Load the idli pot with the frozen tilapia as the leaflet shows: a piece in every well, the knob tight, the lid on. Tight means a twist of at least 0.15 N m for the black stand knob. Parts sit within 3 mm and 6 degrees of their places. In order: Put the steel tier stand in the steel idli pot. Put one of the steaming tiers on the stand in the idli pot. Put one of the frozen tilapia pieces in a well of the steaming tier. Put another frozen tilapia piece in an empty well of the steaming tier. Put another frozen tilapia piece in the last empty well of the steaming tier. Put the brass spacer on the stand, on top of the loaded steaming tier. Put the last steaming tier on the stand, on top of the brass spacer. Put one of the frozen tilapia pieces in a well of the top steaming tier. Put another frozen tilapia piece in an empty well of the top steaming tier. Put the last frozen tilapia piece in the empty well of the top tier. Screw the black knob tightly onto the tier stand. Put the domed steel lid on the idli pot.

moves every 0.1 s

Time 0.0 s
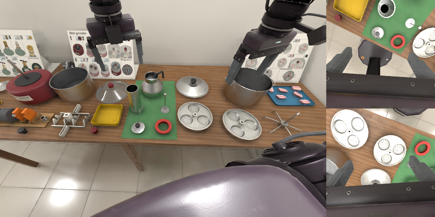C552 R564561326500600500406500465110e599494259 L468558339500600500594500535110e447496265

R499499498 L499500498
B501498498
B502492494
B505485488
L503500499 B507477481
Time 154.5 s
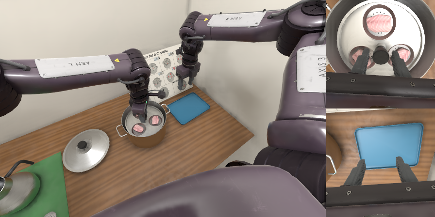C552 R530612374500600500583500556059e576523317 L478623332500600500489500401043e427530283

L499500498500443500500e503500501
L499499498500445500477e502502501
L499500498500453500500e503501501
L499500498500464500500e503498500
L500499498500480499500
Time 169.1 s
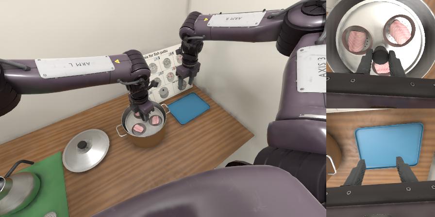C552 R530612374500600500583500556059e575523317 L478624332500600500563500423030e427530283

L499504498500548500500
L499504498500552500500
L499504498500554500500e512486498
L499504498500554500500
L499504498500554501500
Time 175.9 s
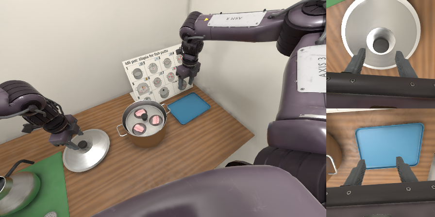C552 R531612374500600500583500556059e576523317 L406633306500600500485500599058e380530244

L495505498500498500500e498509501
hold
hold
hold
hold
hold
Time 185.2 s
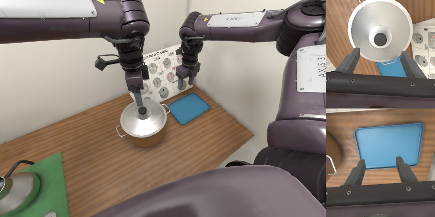C552 R530612374500600500583500556059e575523317 L477587332500600500483500599080e433504270

L500499497
hold
hold
hold
hold
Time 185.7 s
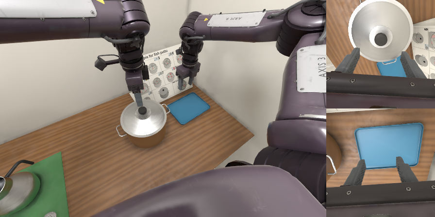C552 R530612374500600500583500556059e575523317 L477587332500600500483500599080e433504270

hold
hold
hold
hold
hold
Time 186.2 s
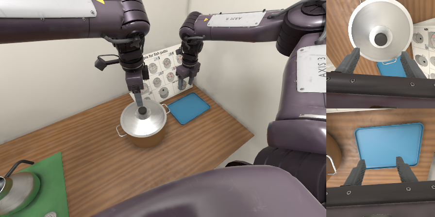C552 R530612374500600500583500556059e575523317 L477587332500600500483500599080e433504270

done
